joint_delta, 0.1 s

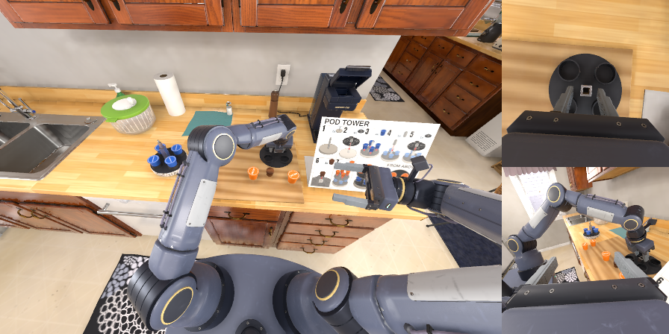R joints 33 0 -6 119 54 92 52, 332 -218 1163, 26 95 -18, 96 -28 -7, 110. L joints -27 65 8 56 -45 55 51, 644 -77 964, 39 0 -92, 0 -100 0, 46. Torso joints 539. Base. Camera 49 4 1548, 63 5 -77, 8 -100 0

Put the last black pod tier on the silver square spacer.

L507520496495498479503500
